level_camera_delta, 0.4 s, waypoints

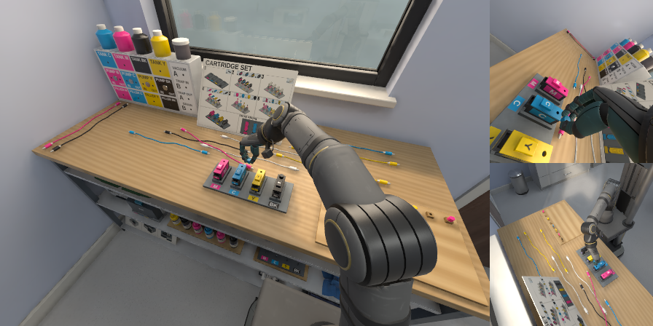R 15 449 453, 0 100 -1, -81 1 59, 6, tips 13 29 104, 21 47 105, 6 49 105. Base. Camera 553, 0 72 70, 100 0 0

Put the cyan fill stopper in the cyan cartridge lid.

R474515507501499501494t502512496i498493497m499494497 B500500500
